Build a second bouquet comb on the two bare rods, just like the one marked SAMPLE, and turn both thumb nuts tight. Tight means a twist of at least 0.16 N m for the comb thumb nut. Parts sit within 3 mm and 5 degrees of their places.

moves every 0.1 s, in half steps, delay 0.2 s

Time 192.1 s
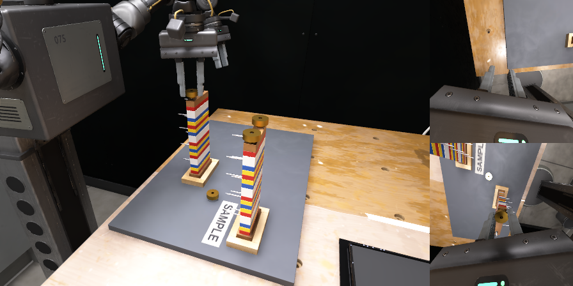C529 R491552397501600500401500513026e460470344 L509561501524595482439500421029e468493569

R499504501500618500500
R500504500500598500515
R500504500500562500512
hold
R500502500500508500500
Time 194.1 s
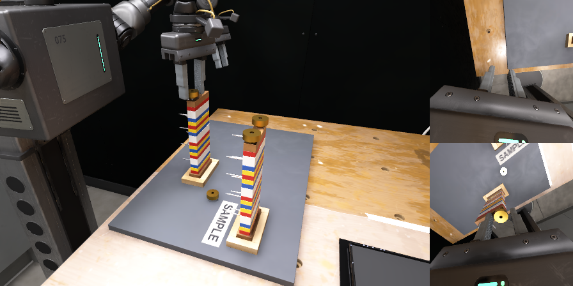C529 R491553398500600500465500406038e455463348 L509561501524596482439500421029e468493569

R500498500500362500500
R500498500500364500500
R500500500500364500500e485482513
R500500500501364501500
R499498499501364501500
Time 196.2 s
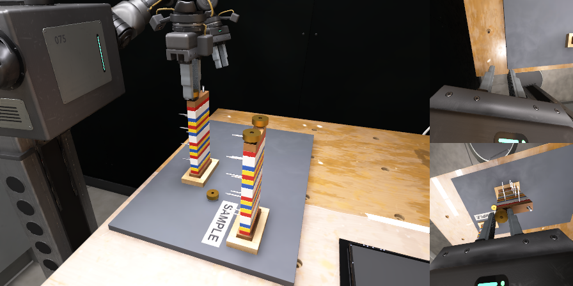C529 R491552398500600500534500594026e447454356 L509561501524595482439500421029e468492569

R500500500500604500500
R500500500500620500500e512512487
R500500500500632500500
R500500500500636500500
R499500499500638500500
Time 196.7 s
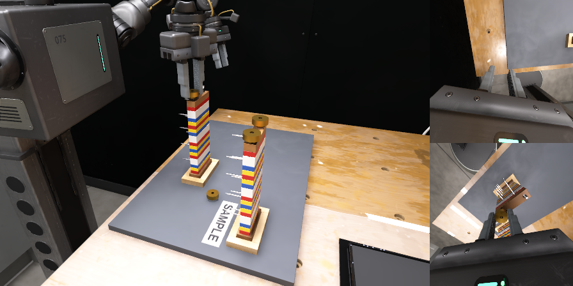C529 R491552398500600500586500551026e449457353 L509561501524596482439500421029e468492569

R499500499500638500500e514514485
R499500499500636500500
R499500499500636500500
R499500499500636500500e514516488
R500500500501636501500
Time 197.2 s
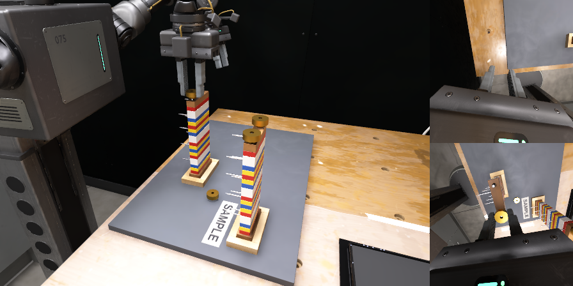C529 R491552398500600500584500445026e453461349 L509561501524595482439500421029e468492569

R500500500501636501500
R500500500500638500500e514516491
R499500501500636500500
R497500500500636500500
R499500501500638500500e512518490
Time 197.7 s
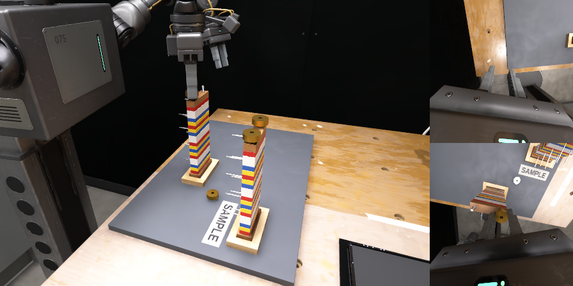C529 R491552398500600500488500401026e456465347 L509561501524596482439500421029e468492569

R500500500501638501500
R500500500501636501500
R499500501500634500500e512514492
R499500501500636500500
R499500501500638500500e501502499
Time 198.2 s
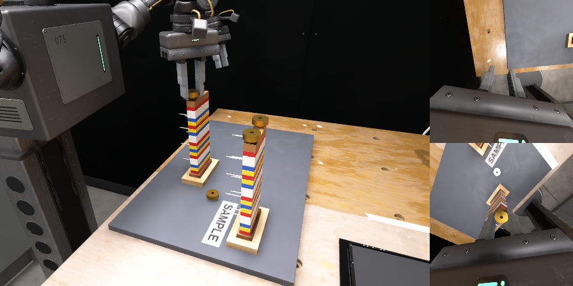C529 R491552398500600500405500467026e459469345 L509561501524596482439500421029e468492569

R500500500500638500500e497498500
R500500500500634500500
R500500500500620500500e506508497
R500500500500598500514
R500500500500562500512
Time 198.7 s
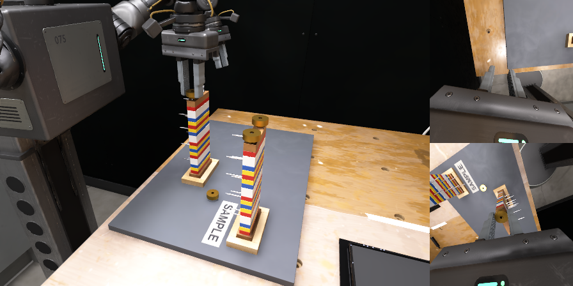C529 R491552398500600500429500570026e460470344 L509561501524595482439500421029e468492569

hold
hold
R500500500500494500500
R500500500500468500500
R500500500500434500500
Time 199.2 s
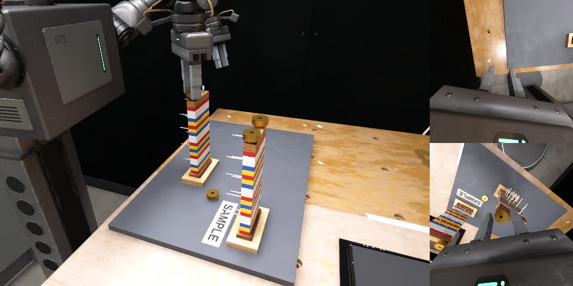C529 R491552398500600500458500591038e461471344 L509561501524595482439500421029e468493569

R500500500500400500500e489486503
R499500499500378500500
R499500499500366500500
R497500500500364500500e488482508
R500500500500364500500
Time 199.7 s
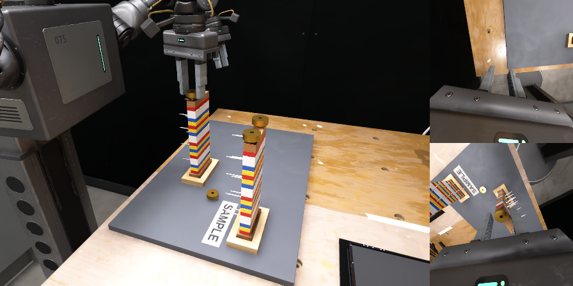C529 R491553398500600500410500544038e459469345 L509561501524596482439500421029e468493569

R500498500500364500500e485478510
R500500500500362500500
R500498500500364500500
R500500500500366500500e485484510
R500500500500364500500
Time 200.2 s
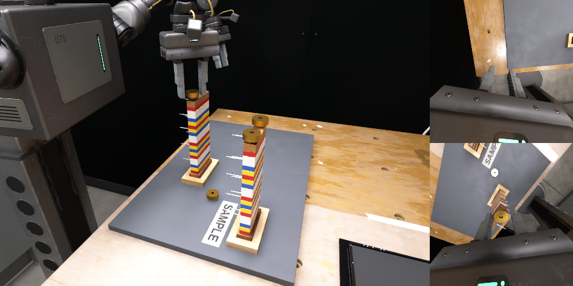C529 R491553398500600500421500438038e456464347 L509561501524595482439500421029e468492569

R500500500500364500500
R500498500500364500500e483482512
R500498500500364500500
R500500500500364500500
R499500499501364501500e485482513
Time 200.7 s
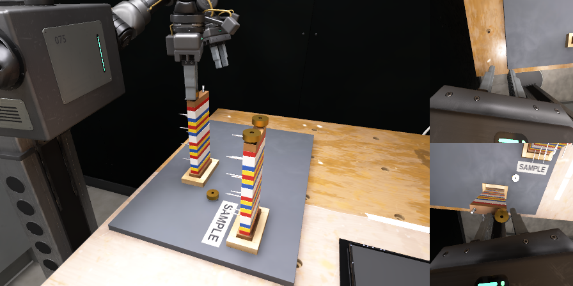C529 R491553398500600500521500402038e452460350 L509561501524596482439500421029e468493569

R499500499501364501500
R499500499500364500500
R500500500501364499500
R500500500500362500500e484484518
R500498500500364500500e490490510
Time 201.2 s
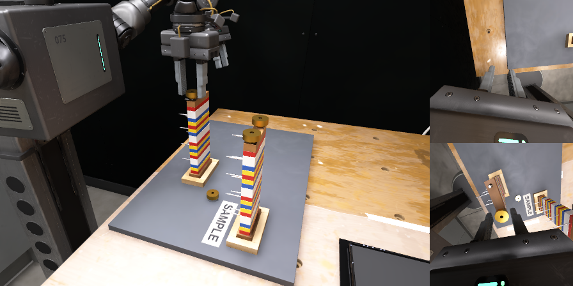C529 R491553398500600500597500475038e449457354 L509561501524595482439500421029e468492569

R500500500500364500500
R500500500501366501500
R501500499500380500500
R500498500500400500479
R499500499500438500500
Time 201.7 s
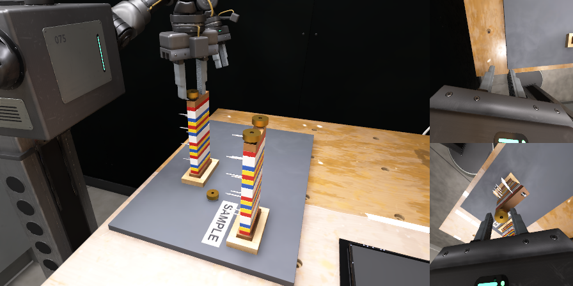C529 R491553398500600500566500575038e447455356 L509561501524595482439500421029e468492569

hold
R500500500
R500500500500500500500
hold
hold
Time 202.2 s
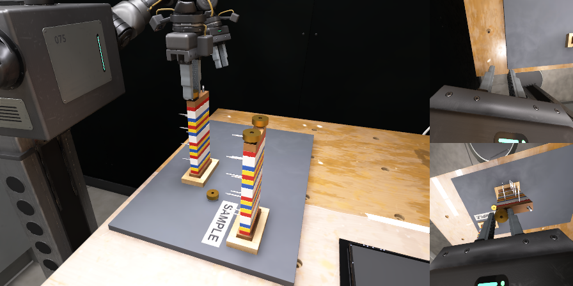C529 R491552398500600500534500594028e446454357 L509561501524595482439500421029e468492569

R500500500500532500500
R500500500500568500500
R500500500500604500500
R500500500500622500500
R500500500500634500500e512514484
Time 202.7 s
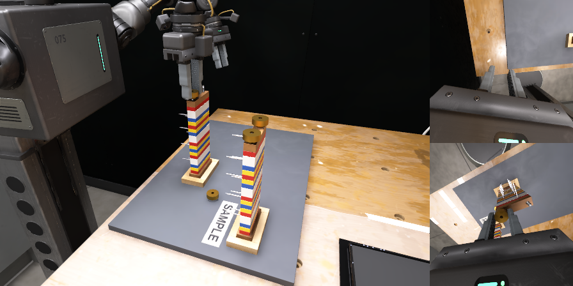C529 R491552398500600500565500576028e448455355 L509561501524595482439500421029e468492569

R500500500500636500500
R500500500500636500500
R500500500500636500500
R499500499500636500500e514514485
R499500499500636500500
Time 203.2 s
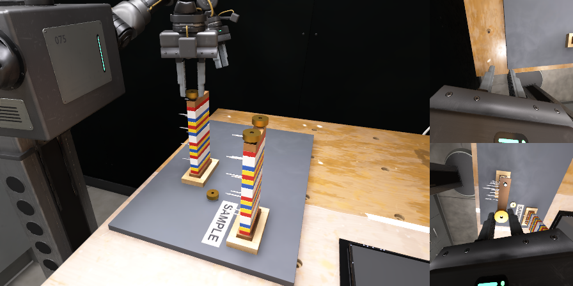C529 R491553398500600500597500476028e451459351 L509561501524595482439500421029e467493569

R497500500500636500500
R499500501500638500500e514516488
R500500500500636500500
R500500500500636500500
R500500500500636500500e514518488
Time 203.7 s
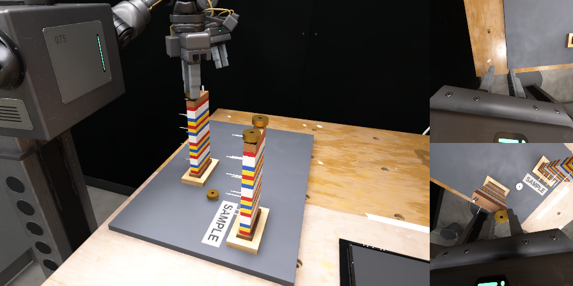C529 R491553398500600500521500402028e454463348 L509561501524596482439500421029e468492569

R500500500500636500500
R500500500500636500500e511514491
R499500501500638500500
R499500501500638500500
R499500501500636500500e512516492
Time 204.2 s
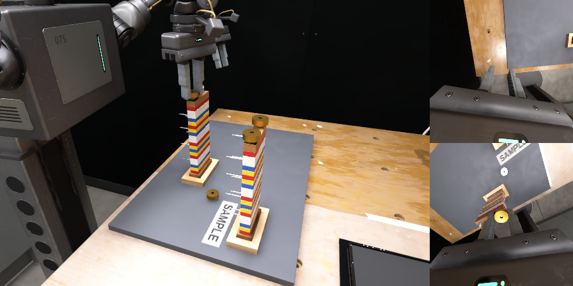C529 R491553398500600500415500448028e458467346 L509561501524595482439500421029e468492569

R500502500501636501500
R500502500500636500500e510514493
R500502500500636500500e500500500
R499502501500634500500
R499500501500620500500e501502499
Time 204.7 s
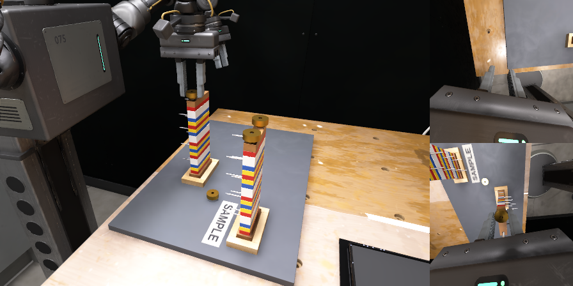C529 R491553398500600500410500543028e460470345 L509561501524596482439500421029e468492569

R500500500500598500514
R500502500501560501510
R500500500501528501500
R500500500500506500500
R500498500500494500500
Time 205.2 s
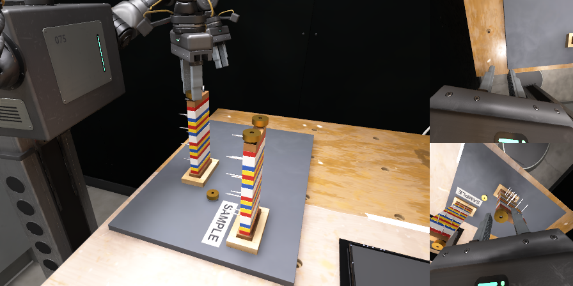C529 R491553398500600500458500591038e461471344 L509561501524596482439500421029e468492569

R500500500500466500500
R500500500500434500500e490488505
R499500499500400500500
R499500499500380500500
R497500500500368500500e488482508
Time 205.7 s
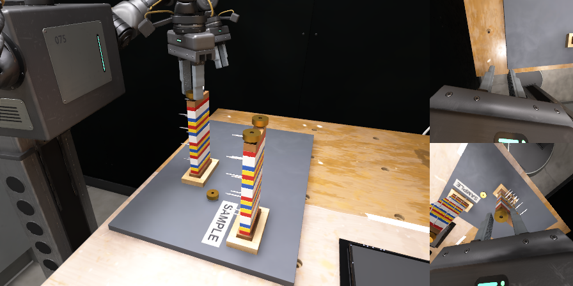C529 R491553398500600500422500562038e460469345 L509561501524596482439500421029e468493569

R500500500500364500500
R500498500500364500500
R500500500500364500500e486482509
R500500500501364499500
R500500500501364499500
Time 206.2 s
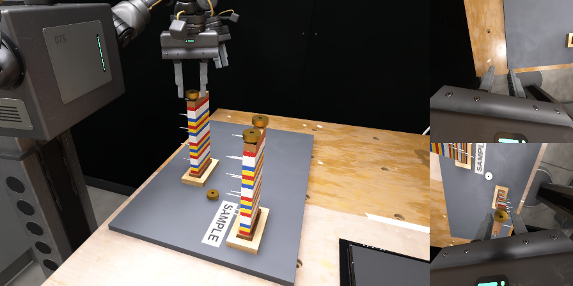C529 R491553398500600500410500457038e457466347 L509561501524596482439500421029e468492569

R500500500500364500500e485482510
R500498500500364500500
R500498500500364500500
R500500500500364500500e485484513
R500500500500364500500
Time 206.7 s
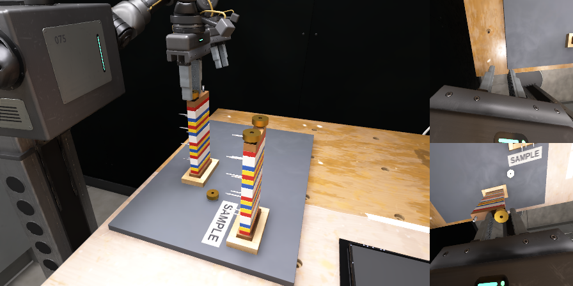C529 R491553398500600500487500401038e454462349 L509561501524595482439500421029e468492569

R499500499500366500500
R499498499500364500500e485482513
R499500499500364500500
R500500500500364500500e484482518
R500500500501364501500
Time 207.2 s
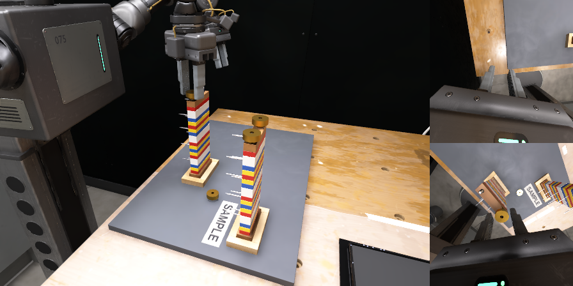C529 R491553398500600500583500445038e450458353 L509561501524595482439500421029e468492569

R500500500501364501500
R500500500500364500500e494496503
R500500500501364499500
R500500500500366500500
R501498499500380500500
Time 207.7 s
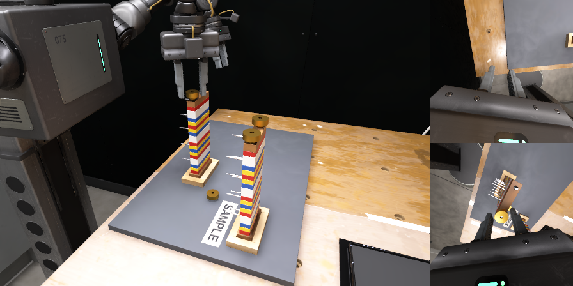C529 R491553398500600500586500551038e448456355 L509561501524595482439500421029e467493569

R500500500500400500480
R499500499500438500500
hold
hold
hold
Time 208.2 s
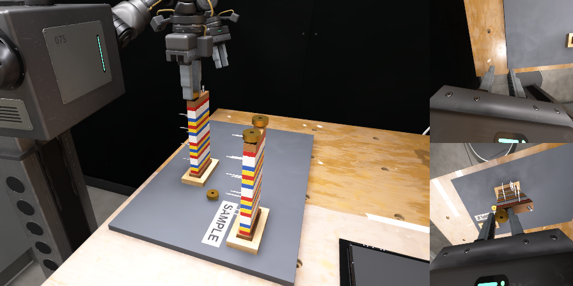C529 R491553398500600500534500594028e446454357 L509561501524595482439500421029e468493569

hold
R500500500500532500500
R500500500500568500500e505504494
R500500500500604500500
R500500500500622500500
R500500500500632500500
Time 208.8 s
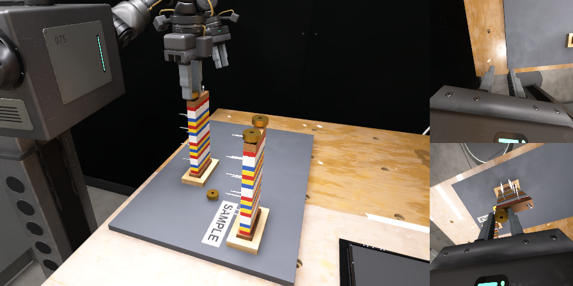C529 R491553398500600500558500582028e447455356 L509561501524595482439500421029e468493569

R500500500500636500500e514514485
R499500499500638500500
R499500499500636500500
R499500499500638500500e514514485
R500500500500636500500
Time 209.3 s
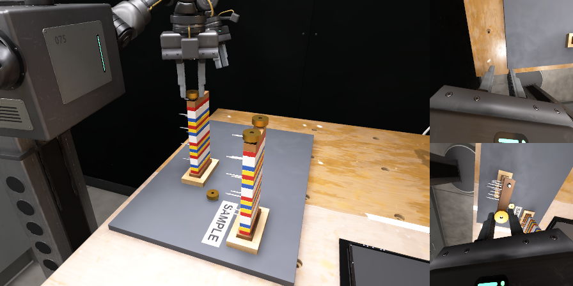C529 R491553398500600500599500487028e451459352 L509561501524595482439500421029e468493569

R500500500500636500500
R499500499500636500500
R499500499500636500500e512516487
R500500500500636500500
R499500501500638500500
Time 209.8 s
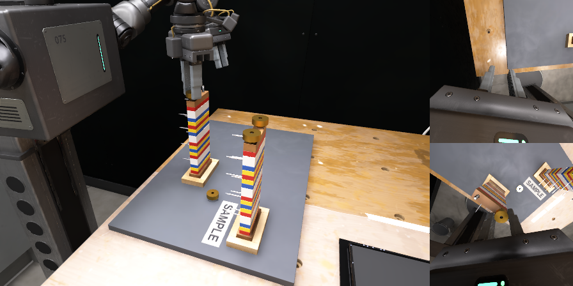C529 R491553398500600500532500405028e454463348 L509561501524595482439500421029e468492569

R499500501500638500500e512516490
R500500500500636500500
R500500500501636501500
R500500500500636500500e512516490
R499500501500636500500
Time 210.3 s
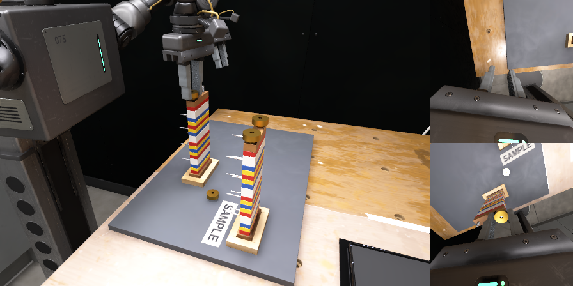C529 R491553398500600500429500430028e458467346 L509561501524595482439500421029e468493569

R499500501500636500500
R499500501500636500500e512516492
R500500500500636500500e507510496
R500500500500634500500e497496500
R500500500500620500500
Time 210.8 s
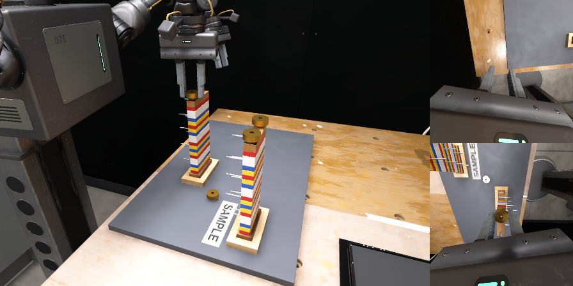C529 R491553398500600500405500533028e460470344 L509561501524595482439500421029e468492569

R500500500500600500515e500500500
R500500500500562500510
R500500500500528500500
hold
hold
